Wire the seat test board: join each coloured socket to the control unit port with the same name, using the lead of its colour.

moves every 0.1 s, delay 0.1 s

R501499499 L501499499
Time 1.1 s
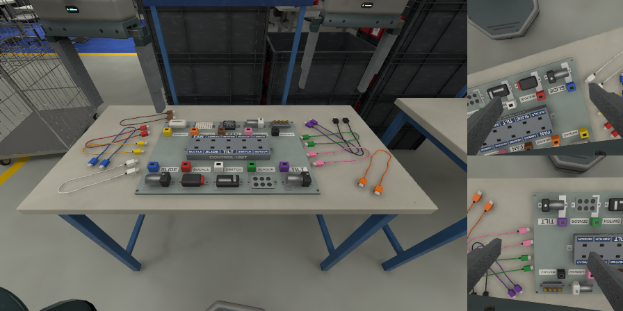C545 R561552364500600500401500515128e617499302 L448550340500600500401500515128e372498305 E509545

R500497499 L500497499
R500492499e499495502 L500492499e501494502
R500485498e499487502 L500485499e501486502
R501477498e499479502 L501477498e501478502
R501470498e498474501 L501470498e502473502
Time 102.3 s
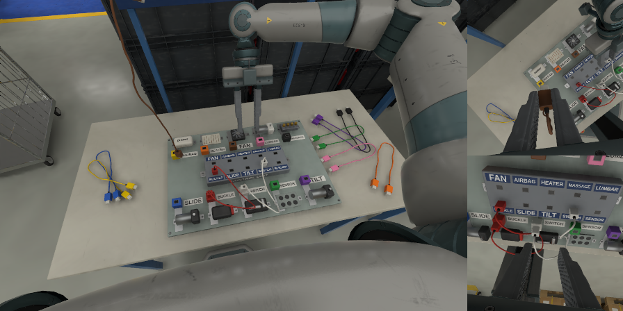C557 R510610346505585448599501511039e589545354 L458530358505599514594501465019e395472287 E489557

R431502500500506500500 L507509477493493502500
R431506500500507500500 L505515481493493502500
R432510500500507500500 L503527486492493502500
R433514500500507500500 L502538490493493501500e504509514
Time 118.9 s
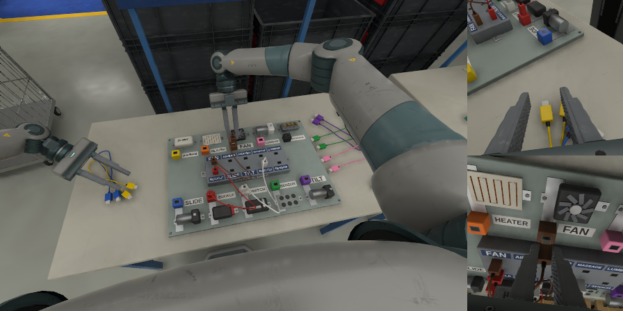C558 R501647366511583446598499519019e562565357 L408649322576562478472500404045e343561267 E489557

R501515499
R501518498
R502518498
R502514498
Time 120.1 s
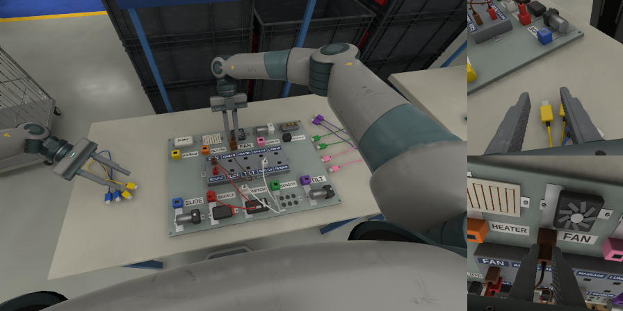C558 R501651366511584446598499519019e561568356 L408649322576562478472500404045e343561267 E489557

R502497499499500500514
hold
R502498499
hold
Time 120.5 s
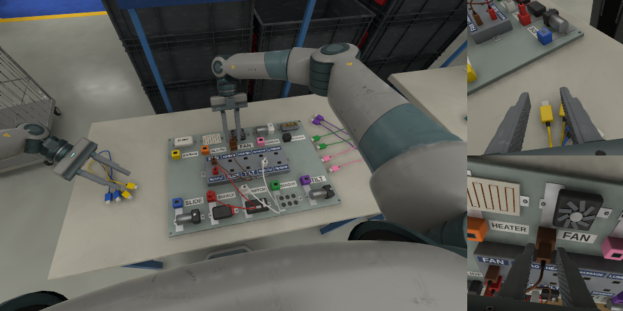C558 R501650366511583446598499519033e562568356 L408649322576562478472500404045e343561267 E489557

R500496500 L500500500501500502473
R499485505 L498502500502500508500
R499470510 L496504501504500515500e499483502
R499452513 L495504502506499520500
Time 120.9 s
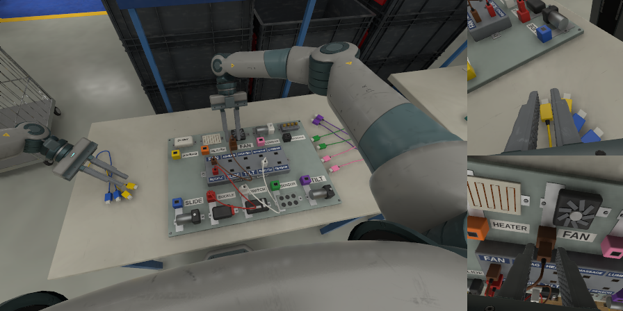C558 R501648367511583445598499519033e561567356 L408650322573565479472500404018e343560266 E489557

R499440512 L494505502506499522500
R499435509 L493505502506499522500
R500442505 L493506502506499522500e500486501
R500461502 L493506502506499523500e501487504
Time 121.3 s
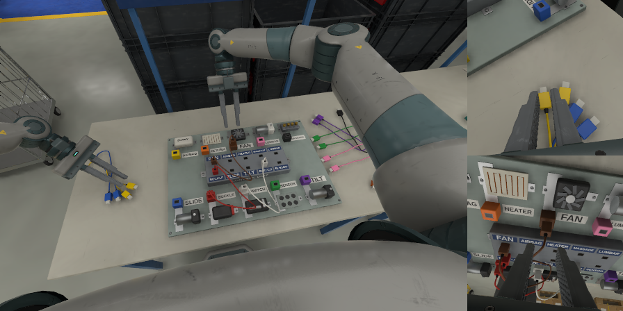C558 R500631371511583446598499518033e561558358 L405652323556581484473499404018e342553266 E489557

R501479500 L493506503507499523500e501489505
L493506503507499523500e502492508
L493505503507499523500e503497510
L493506503506499523500
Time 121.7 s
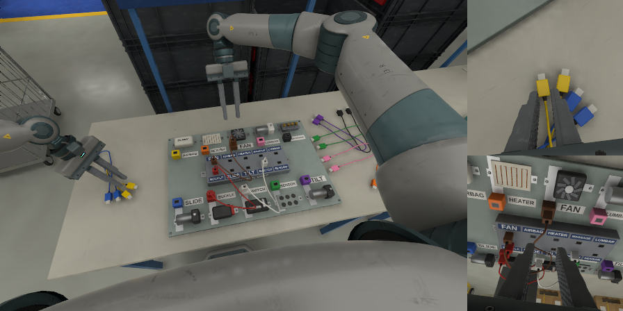C558 R500623371511583446598499519033e561553358 L403655324534593490474499403018e342549267 E489557

R501499499 L494506503506499521500
L496509502
L498513501503499508500
L499516500
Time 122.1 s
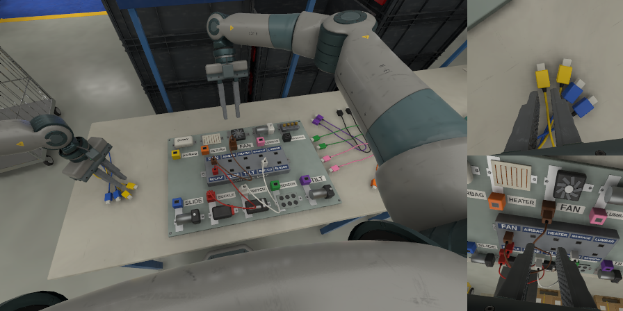C558 R500623371511583445598499519033e561553358 L401657325515599496475500403018e343548270 E489557

L501516499
L501512499
L501507499
Re496501500 Le501507501
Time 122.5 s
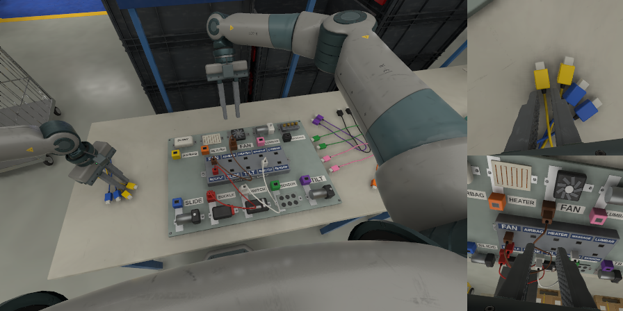C558 R500623371511583446598499519033e561553358 L401662325513599497476500403018e344551272 E489557

L501501499
L501500499
L501500499500500500482
hold
